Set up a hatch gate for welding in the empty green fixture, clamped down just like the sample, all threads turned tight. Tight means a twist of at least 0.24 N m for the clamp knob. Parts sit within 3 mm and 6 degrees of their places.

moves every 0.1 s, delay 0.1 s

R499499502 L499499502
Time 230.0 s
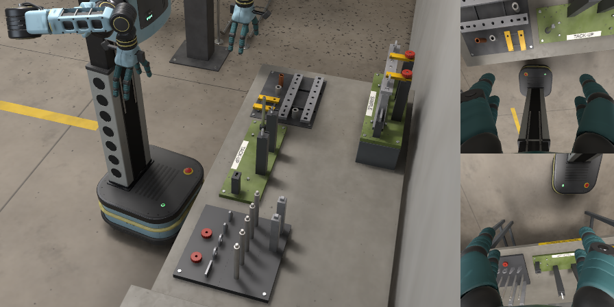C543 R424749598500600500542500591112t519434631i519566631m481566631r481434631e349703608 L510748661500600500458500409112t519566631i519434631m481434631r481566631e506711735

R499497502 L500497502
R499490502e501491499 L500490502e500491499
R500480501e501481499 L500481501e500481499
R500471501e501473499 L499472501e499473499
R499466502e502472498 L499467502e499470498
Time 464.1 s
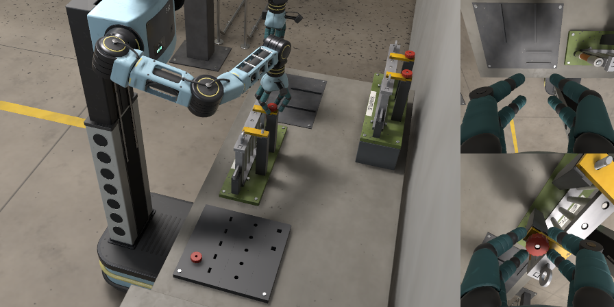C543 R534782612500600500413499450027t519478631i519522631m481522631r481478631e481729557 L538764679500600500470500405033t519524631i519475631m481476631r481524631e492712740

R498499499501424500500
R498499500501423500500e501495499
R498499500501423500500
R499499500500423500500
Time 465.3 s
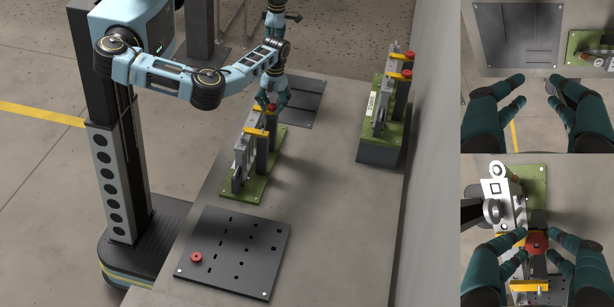C543 R534782612500600500599500487024t519480631i519520631m481520631r481480631e482722555 L538764679500600500470500405033t519524631i519475631m481476631r481524631e492712740

R499499499500458500500t500504500i500496500m500495500r500504500
Rt500504500i500496500m500496500
Ri500496500r500504500
Rt500504498i500494498m500493497r500506498
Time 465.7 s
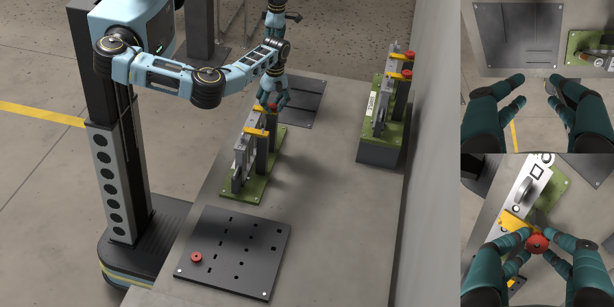C543 R534782612500600500594500533015t519484631i519516631m481515631r481484631e483721555 L538764679500600500470500405033t519524631i519475631m481476631r481524631e492712740

Rt500510495i500484493m500483492r500516493
Rt500509496i500487494m500486494r500513495
R498499499500513500500t499510496i500487494m500486494r500511495e500505502
R498499499500537500500t499511495i500486493m500485493r500512494
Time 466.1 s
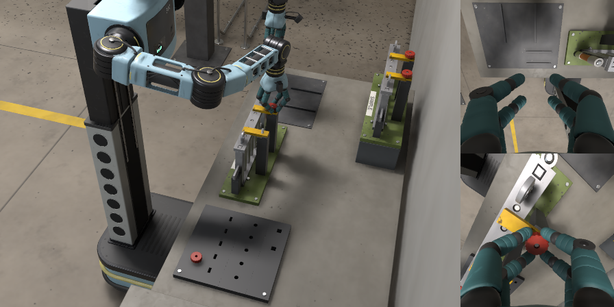C543 R534782612500600500594500533009t519486630i519512629m481511629r481490629e483722555 L538764679500600500470500405033t519524631i519475631m481476631r481524631e492712740

R498499499500560500500t499511496i500486494m500486494r500511495
R499499499500574500500
R499499499500580500500t500512495i500484492m500485492r500513494
R499499499500582500500t500514494i500482491m500483491r500515493
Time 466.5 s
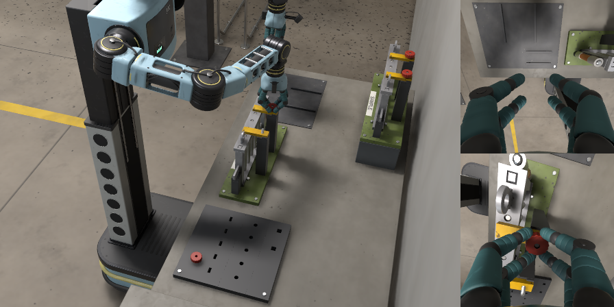C543 R534782612500600500596500474009t519486630i519511629m481509629r481490628e482724555 L538764679500600500470500405033t519524631i519475631m481476631r481524631e492712740

R499499499500582499500r500515492
R499498499500582499500m500484492
R499498499500582499500t499512494m500483491e499509503
R499498500500583500500t499511496m500484492r500515493
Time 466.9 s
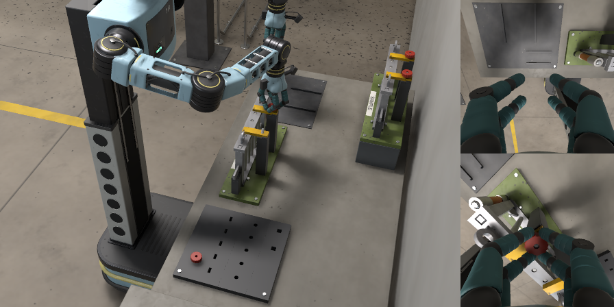C543 R534782612500600500541500409004t520489629i519510629m481508628r481491628e482726555 L538764679500600500470500405033t519524631i519475631m481476631r481524631e492712740

R499498500500583500500t499518491i500473483m500474483r500526484
R500498499500583500500t499525485i500465473m500465473r500534474
R500498499500582499500t498525484i500464472m500465472r500535473
R500498499500582499500i500464472m500465472r500535473
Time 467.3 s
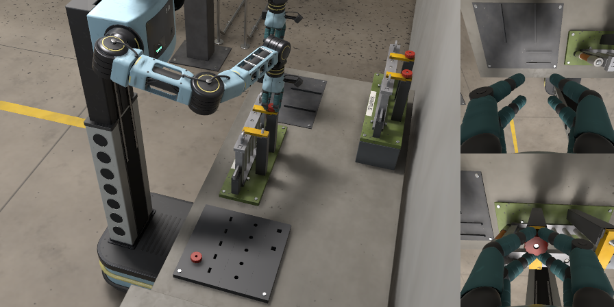C543 R533782612499600500454500411000t520494627i519508628m481505628r481492628e481729556 L538764679500600500470500405033t519524631i519475631m481476631r481524631e492712740

R500498499499583499500t498521486
R500498499499583500500t498521487e498511507
R500498498500581500500
R500498498500578500500
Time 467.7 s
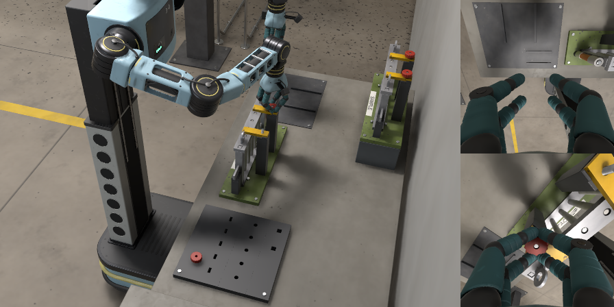C543 R533782613499600500402499480000t521495627i519508628m481505628r481493628e480732557 L538764680500600500470500405033t519524631i519475631m481476631r481524631e492712740

R500498498500576499500
R500498498499575500500
R500498498499563500500
R500498497500542500500
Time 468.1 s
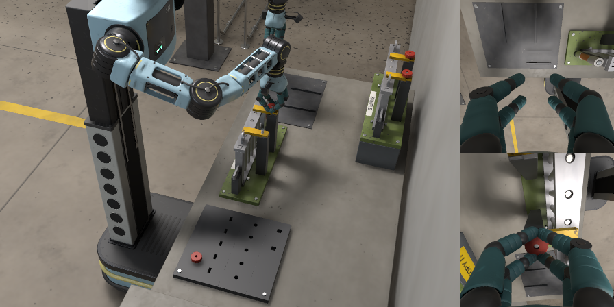C543 R534782613500600500417500556000t521494627i519507628m481505628r481494627e480735558 L538764680500600500470500405033t519524631i519475631m481476631r481524631e492712740

hold
hold
hold
hold
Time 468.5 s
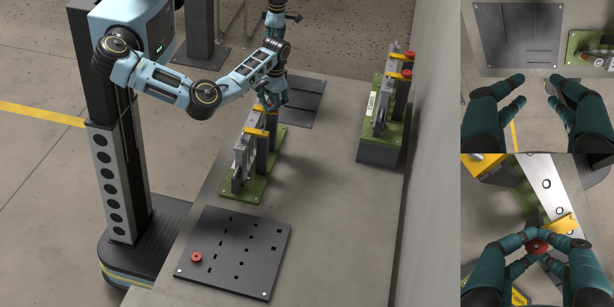C543 R534782613500600501433499574000t521494628i519507628m481505628r481495627e479735558 L538764680500600500470500405033t519524631i519475631m481476631r481524631e492712740

hold
Rt498520488i500468477m500468476r500529478
R499497497t499507496i500484491m500485490r500514492
Rt499490502i500507501m500507501r500492502
Rt499485504i500515503m500516503r500483504
Rt499484504i500517503m500517503r500481504
Rt498488502i500518502m500517502r500479503
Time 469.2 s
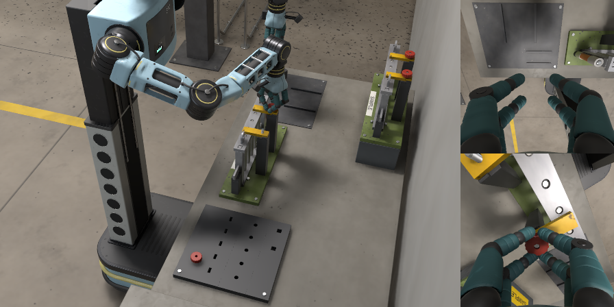C543 R534782612500600500434499575011t520483630i519510629m481513630r481492628e479735558 L538764679500600500470500405033t519524631i519475631m481476631r481524631e492712740

Rt499496500i500519503m500511501r500477504
Rt499500499i500518502m500502500r500479502
Rt500502500i500504501m500497500r500498501
R499499500i500496500r500505500
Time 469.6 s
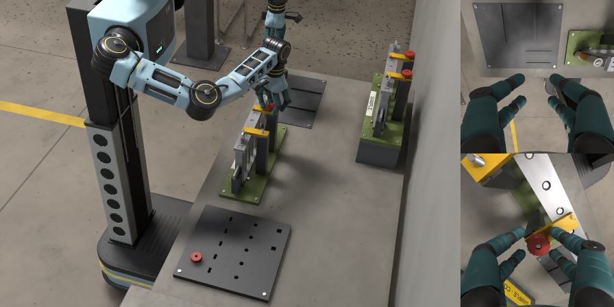C543 R534782612500600500435500576035t519477631i519528631m481526631r481470632e479735558 L538764679500600500470500405033t519524631i519475631m481476631r481524631e492712740

Ri500494500r500508500
Ri500495500
hold
hold
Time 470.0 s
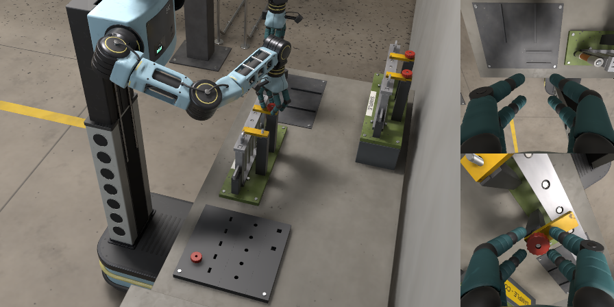C543 R534782612500600500435500576028t519478631i519523631m481522631r481477632e479735558 L538764679500600500470500405033t519524631i519475631m481476631r481524631e492712740

R498496498
R497489496
R495480491500499500500
R491470484500496500500e500488483
R487468474500489500500e499478470
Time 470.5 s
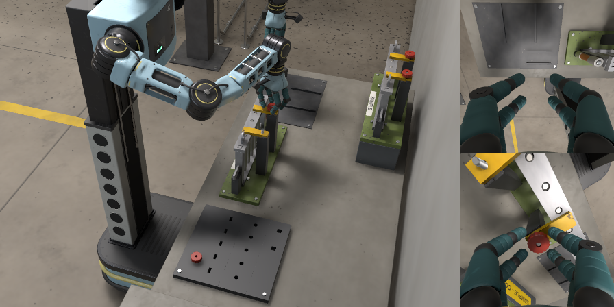C543 R533778611500600500435500576028t519478631i519522631m481522631r481477632e479734556 L538764680500600500470500405033t519524631i519475631m481476631r481524631e492712740

R482471466500479500500e495475460
R478478456500469500500e488479453
R473484448500461501500
R470492440500454501500
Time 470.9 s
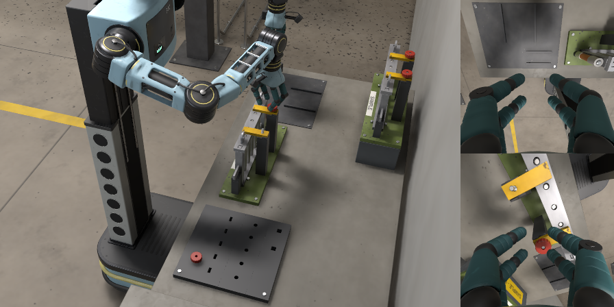C543 R528769600501600500420501560028t519478631i519522631m481522631r481478632e476727542 L538764679500600500470500405033t519524631i519475631m481476631r481524631e492712740

R467500434499449501500
R465509430499445501500
R463518428499442501500
R463524428499440501500
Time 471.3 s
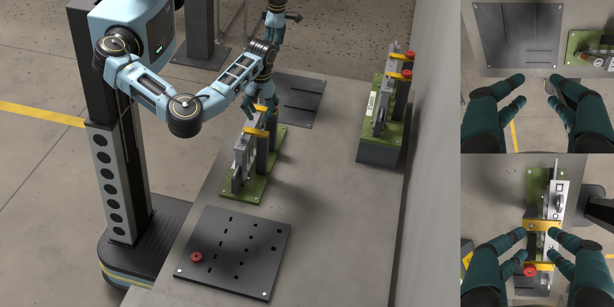C543 R519769580501600500400501509028t519478631i519522631m481522631r481478632e463726524 L538764679500600500470500405033t519524631i519475631m481476631r481524631e492712740

R463527428499439501500
R463528429499438501500
R463528429499438501500
R464528429500438501500
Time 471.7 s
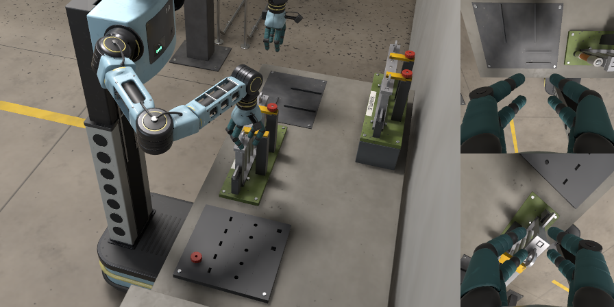C543 R508778558501600500416501446028t519478631i519522631m481522631r481478632e444725510 L538764679500600500470500405033t519524631i519475631m481476631r481524631e492712740

R464528429500438501500
R464528430500438500500
R464528430499438500500
R464528431499439500500
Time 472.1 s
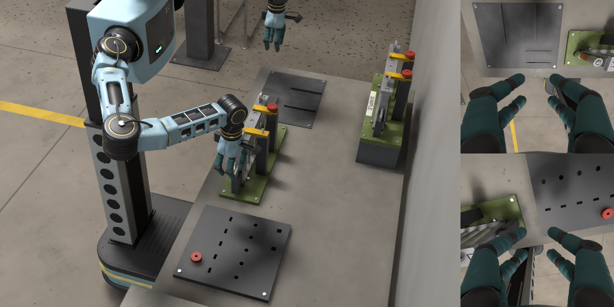C543 R498787535500600501467501406028t519478631i519522631m481522631r481478632e426722504 L538764679500600500470500405033t519524631i519475631m481476631r481524631e492712740

R464527431499439500500
R464528433499441500500
R465529436500443500500
R467529441499447500500
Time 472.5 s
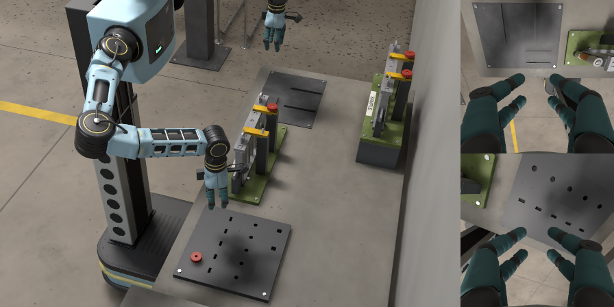C543 R487796514500600500531500405028t519478631i519522631m481522631r481478632e413718503 L538764679500600500470500405033t519524631i519475631m481476631r481524631e492712740

R471530448499453500500
R475533457499462500500
R480536465499473500500
R484536475500483500500
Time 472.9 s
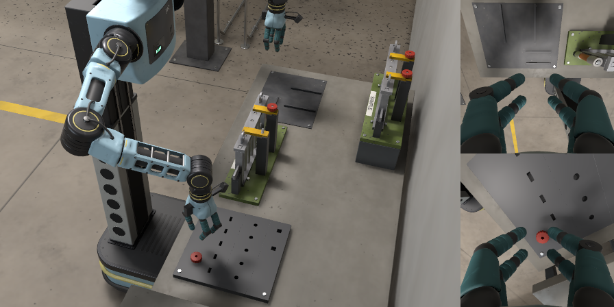C543 R478806498500600500572500431028t519478631i519522631m481522631r481478632e410718504 L538764679500600500470500405033t519524631i519475631m481476631r481524631e492712740

R489532483500491500500
R493523490
hold
hold
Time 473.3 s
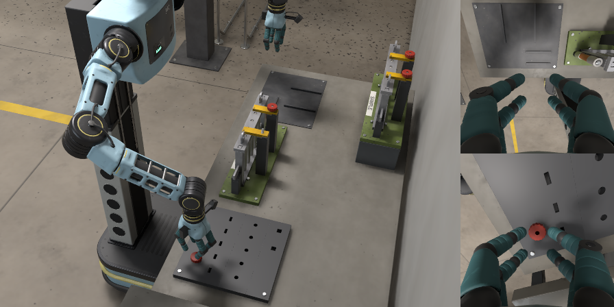C543 R475816492500600501579501439028t519478631i519522631m481522631r481478632e411721504 L538764679500600500470500405033t519524631i519475631m481476631r481524631e492712740

R498501500
hold
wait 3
R500499502
hold
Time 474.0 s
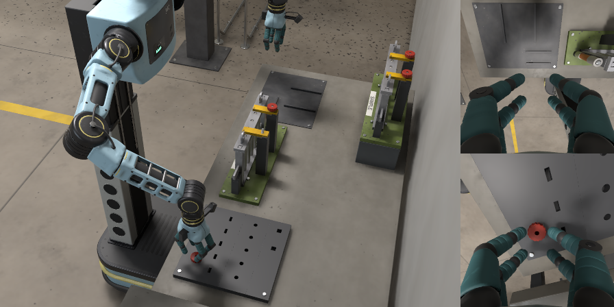C543 R475817492500600500580500439028t519478631i519522631m481522631r481478632e411721504 L538764679500600500470500405033t519524631i519475631m481476631r481524631e492712740

hold
hold
hold
R499505501
R500511502500500499500
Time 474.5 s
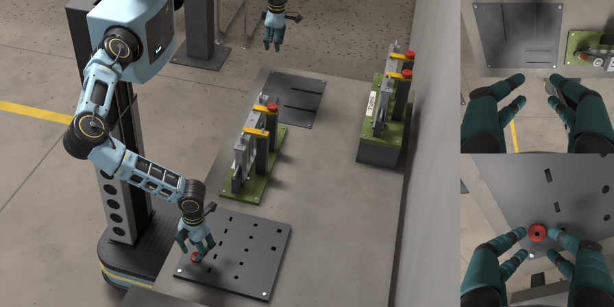C543 R475817492500600500580500439028t519478631i519522631m481522631r481478632e412721504 L538764679500600500470500405033t519524631i519475631m481476631r481524631e492712740

R500516502
R500518502
R499517501
R499515501t500506500i500494500m500495500r500506500
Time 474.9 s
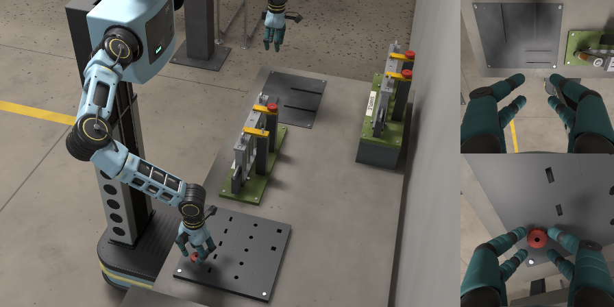C543 R475822492500600500580500439028t519478631i519522631m481522631r481478632e413723504 L538764679500600500470500405033t519524631i519475631m481476631r481524631e492712740

R499511501
R499507501t500506500i500494500m500495500r500506500
Rt500505500i500494500m500495500r500506500
Rm500495500
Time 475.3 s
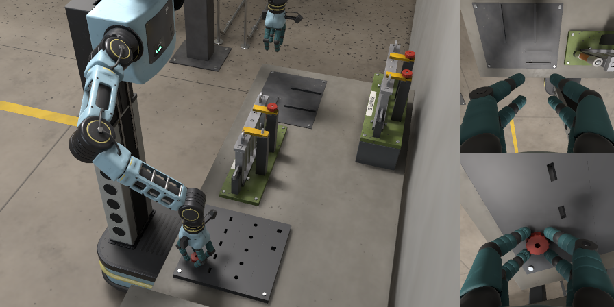C543 R475825492500600500580500439015t519485631i519516631m481517631r481484632e414725504 L538764679500600500470500405033t519524631i519475631m481476631r481524631e492712740

Rt500503499i500496499m500496499r500505499
Rt500506497i500491496m500492497r500509496
Rt500504498i500493497m500495498r500507497
Rm500495498
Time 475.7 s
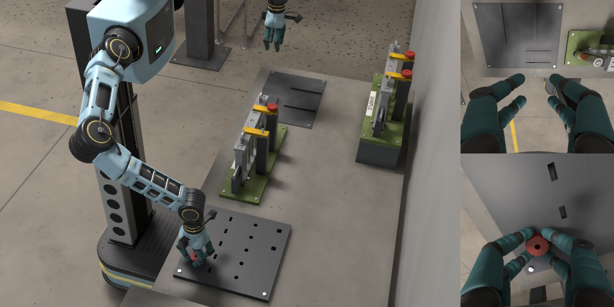C543 R475826492500600500580500439008t519488630i519512630m481513630r481488631e414725504 L538764679500600500470500405033t519524631i519475631m481476631r481524631e492712740

hold
Rt500503499i500494498m500495498
R500496500r500506498
R500492500
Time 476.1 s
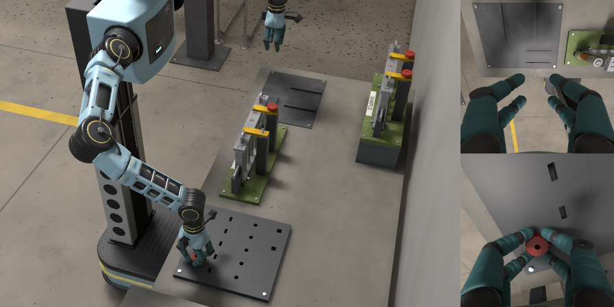C543 R475825492500600500580500439007t519489630i519512630m481512630r481488631e414725504 L538764679500600500470500405033t519524631i519475631m481476631r481524631e492712740

R500485500i500494498
R499481501
R499484501i500493497m500495498r500507497
R499490501t500503499
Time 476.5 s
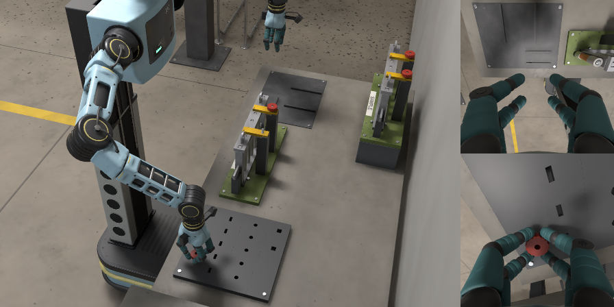C543 R475821492501600500580500439007t519489630i519512630m481512630r481488630e413722504 L538764679500600500470500405033t519524631i519475631m481476631r481524631e492712740

hold
hold
Rr500507497
Rt499503499i500493497m500495498
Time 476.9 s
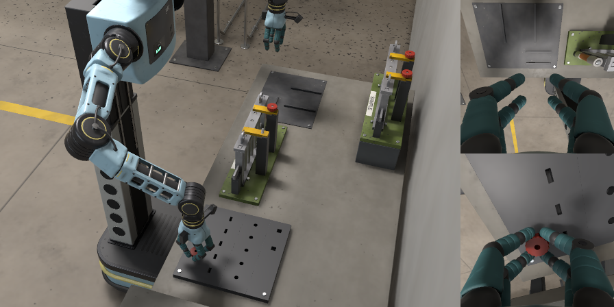C543 R475820492500600500580500439005t519490630i519511630m481511629r481489630e412722504 L538764679500600500470500405033t519524631i519475631m481476631r481524631e492712740

R499498501
R500491504r500508497
R503482507
R507470513t500502499i500493498
